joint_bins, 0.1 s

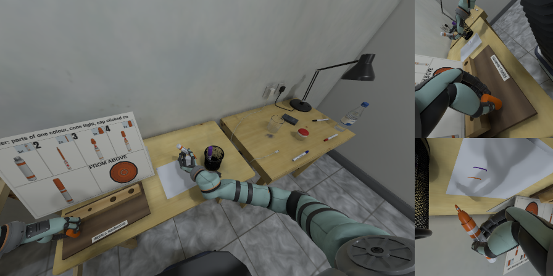R joints 35 36 -52 107 -17 -49 -44, 564 -87 110, 98 -10 18, 19 73 -65, 14, tips 12 25 104, 17 51 105, 3 52 106. L joints 3 61 -3 111 108 -76 -33, 389 332 53, 0 0 -100, -38 92 0, 11, tips 12 -28 104, 18 -52 105, 3 -52 105. Torso joints 164. Base. Camera 195 -27 616, 62 -26 -74, -31 -95 7

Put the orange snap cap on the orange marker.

134 130 117 128 124 119 111 1 128 128 128 128 128 128 128 128 128 130 136 130 135 133 127 137 0 128 128 128 128 128 128 128 128 128 128 128 128 128
